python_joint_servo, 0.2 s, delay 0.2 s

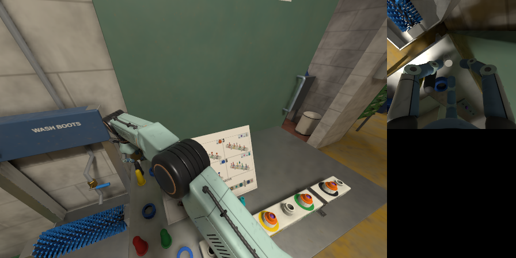R joints -28 43 46 -15 72 92, 617 285 75, 20 -6 -98, 47 -87 15, 37, tips 0 -27 147, 23 14 147, -23 13 147. Torso joints 127. Base. Camera 71 178 575, 77 -29 -56, -36 -93 0
arm.servo_j([-0.497, 0.758, 0.799, -0.261, 1.254, 1.606])
arm.gripper.move(0.037)
arm.move_thumb(0.000, -0.027, 0.147)
arm.move_index(0.023, 0.014, 0.147)
arm.move_middle(-0.023, 0.013, 0.147)
torso.move(0.127)
base.move(0.000, 0.000, 0.000)

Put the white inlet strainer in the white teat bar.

arm.servo_j([-0.499, 0.768, 0.811, -0.263, 1.234, 1.611])
arm.gripper.move(0.026)
arm.move_thumb(0.000, -0.022, 0.147)
arm.move_index(0.017, 0.011, 0.147)
arm.move_middle(-0.019, 0.010, 0.147)
